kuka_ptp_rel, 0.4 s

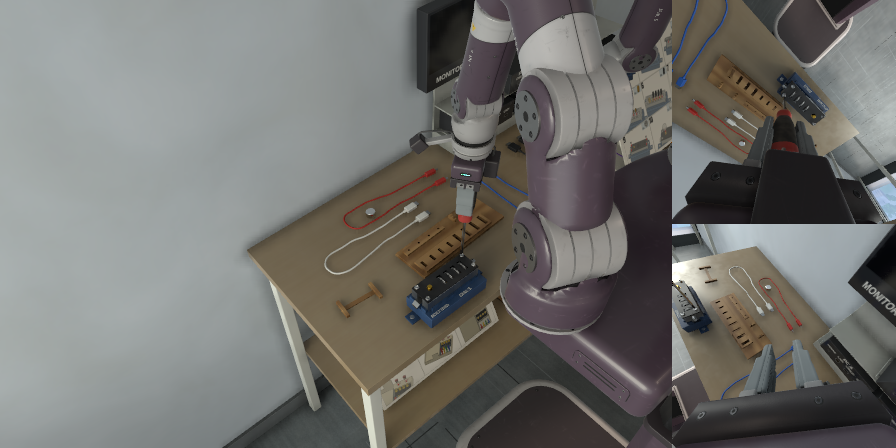R joints 27 8 54 107 97 45 -9, 409 -192 218, 52 53 -67, 84 -45 29, 26. L joints -24 19 15 129 -1 17 -121, 320 71 219, 1 0 -100, -56 83 -1, 30. Torso joints 805. Base. Camera -156 618 940, 60 -34 -73, -59 -80 -11

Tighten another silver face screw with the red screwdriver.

L: PTP_REL {A1 -0.02, A2 -0.58, A3 0.62, A4 -0.40, A5 0.26, A6 0.62, A7 47.79}
L: GRIP(0.3)
